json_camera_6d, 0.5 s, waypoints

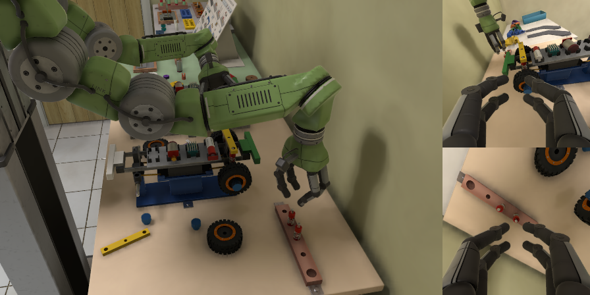R 175 101 828, 1 81 58, -72 -40 57, 21, tips 19 -18 146, 18 19 146, -18 19 147, -18 -19 146. L 9 -111 1030, 27 85 -46, -95 31 2, 26, tips 18 21 147, 18 -21 146, -18 -21 147, -18 21 146. Base. Camera 670, 0 -81 -58
{"right": {"position": [0.175, 0.101, 0.828], "rotation": [-0.699, 0.419, -0.580, -0.715, -0.402, 0.572], "gripper": 0.021, "thumb": [0.019, -0.018, 0.146], "index": [0.018, 0.019, 0.146], "middle": [-0.018, 0.019, 0.147], "ring": [-0.018, -0.019, 0.146]}, "left": {"position": [0.009, -0.111, 1.030], "rotation": [-0.158, -0.432, -0.888, -0.951, 0.310, 0.018], "gripper": 0.026, "thumb": [0.018, 0.021, 0.147], "index": [0.018, -0.021, 0.146], "middle": [-0.018, -0.021, 0.147], "ring": [-0.018, 0.021, 0.146]}, "base": [0.000, 0.000, 0.000]}

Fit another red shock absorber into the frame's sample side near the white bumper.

{"right": {"position": [0.175, 0.137, 0.856], "rotation": [-0.699, 0.425, -0.575, -0.715, -0.428, 0.553], "gripper": 0.021, "thumb": [0.019, -0.018, 0.146], "index": [0.018, 0.018, 0.146], "middle": [-0.018, 0.019, 0.146], "ring": [-0.018, -0.019, 0.146]}, "left": {"position": [0.009, -0.111, 1.030], "rotation": [-0.158, -0.433, -0.887, -0.951, 0.310, 0.018], "gripper": 0.025, "thumb": [0.018, 0.021, 0.147], "index": [0.018, -0.020, 0.146], "middle": [-0.018, -0.021, 0.147], "ring": [-0.018, 0.021, 0.146]}, "base": [0.000, 0.000, 0.000]}
